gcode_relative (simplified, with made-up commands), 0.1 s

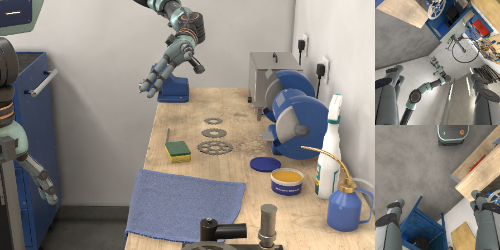R 657 -237 283, 0 0 -100, 0 100 0, 126, tips 0 -75 146, 12 74 147, -12 74 147. L 484 255 370, 51 -82 -26, 71 23 67, 126, tips 0 75 145, 12 -74 147, -12 -74 147. Camera 1372 -525 710, -67 64 -37, 69 72 0

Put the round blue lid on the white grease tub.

T2 G91 G1 X16.0 Y23.4 Z-6.1 A-5.3 B4.0 C7.7 S126.1
